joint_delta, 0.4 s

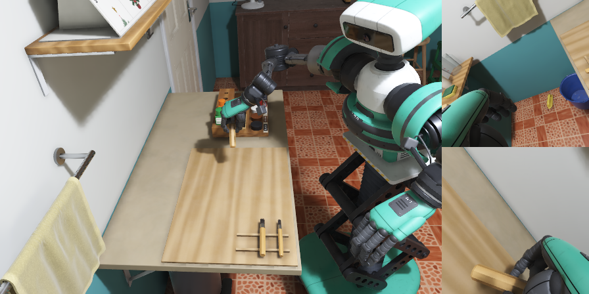R joints 72 65 -65 133 41 -99 69, 454 -245 164, 1 -23 -97, 97 -24 6, 9, tips 16 29 124, 16 61 125, 7 45 63, -10 43 56, -22 41 51. L joints -8 53 59 134 76 -105 11, 334 419 263, 0 -1 -100, -100 2 0, 85, tips 15 3 125, 21 -97 125, 4 -97 125, -12 -97 122, -28 -98 106. Torso joints 239. Base. Camera 718 800 857, -17 -80 -58, -96 26 -8

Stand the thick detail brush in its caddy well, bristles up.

R492658523528511546363491t501513496i502488496m500500500r500500500l500500500 L500500500500500500500499i500500500m500500500r500501500 B500500500
